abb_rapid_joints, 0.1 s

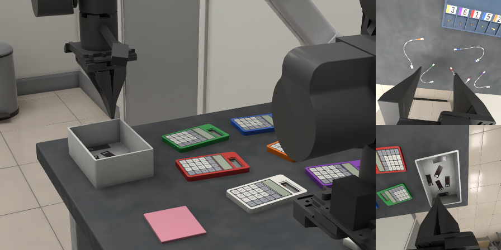R joints 0 44 53 83 90 86, 512 -252 80, 1 0 -100, 100 9 1, 0. L joints 2 26 75 80 91 2, 400 291 112, -1 2 -100, -1 100 2, 75. Camera 744 605 434, -35 -85 -39, -93 38 1
T_ROB_R: MoveAbsJ [0.5,44.1,53.0,82.5,90.0,85.6], vmax, fine, tool0;
T_ROB_R: g_MoveTo 0.0;
T_ROB_L: MoveAbsJ [1.7,25.9,74.8,80.0,91.1,2.4], vmax, fine, tool0;
T_ROB_L: g_MoveTo 75.0;

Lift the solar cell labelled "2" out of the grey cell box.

T_ROB_R: MoveAbsJ [0.8,44.1,53.4,82.4,90.0,86.3], vmax, fine, tool0;
